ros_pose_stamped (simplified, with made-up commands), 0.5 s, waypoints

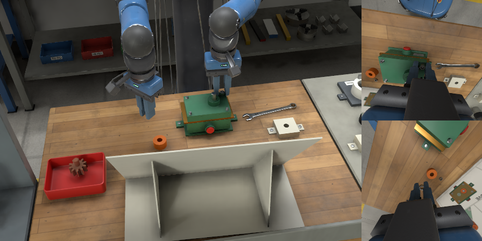R 562 -150 107, 0 0 -100, 64 77 0, 12. L 464 60 90, -1 0 -100, -6 100 0, 20. Base. Camera 1353 -45 839, -72 -1 -70, 2 100 -4
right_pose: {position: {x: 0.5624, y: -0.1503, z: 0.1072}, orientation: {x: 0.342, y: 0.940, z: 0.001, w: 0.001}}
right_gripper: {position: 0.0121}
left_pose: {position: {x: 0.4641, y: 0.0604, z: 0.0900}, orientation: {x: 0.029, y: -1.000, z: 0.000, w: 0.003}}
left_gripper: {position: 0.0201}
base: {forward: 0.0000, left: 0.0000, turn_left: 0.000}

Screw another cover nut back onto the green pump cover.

right_pose: {position: {x: 0.5623, y: -0.1503, z: 0.1072}, orientation: {x: 0.342, y: 0.940, z: 0.001, w: 0.001}}
right_gripper: {position: 0.0000}
left_pose: {position: {x: 0.4638, y: 0.0606, z: 0.0900}, orientation: {x: 0.566, y: -0.824, z: 0.002, w: 0.002}}
base: {forward: 0.0001, left: 0.0000, turn_left: 0.000}
